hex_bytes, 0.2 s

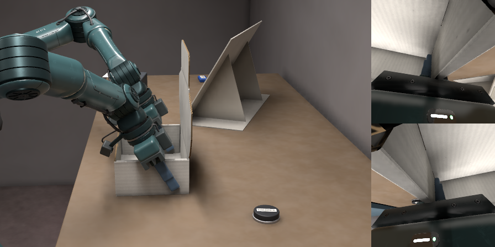R -28 473 1041, 50 87 3, -8 1 100, 10. L -44 473 1275, 49 87 4, -8 0 100, 10. Base. Camera 500, 0 31 95, 100 0 0

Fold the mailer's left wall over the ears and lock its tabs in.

7FF7FD8018638047C6CF97FB8067FC7837FA844C5F800800800
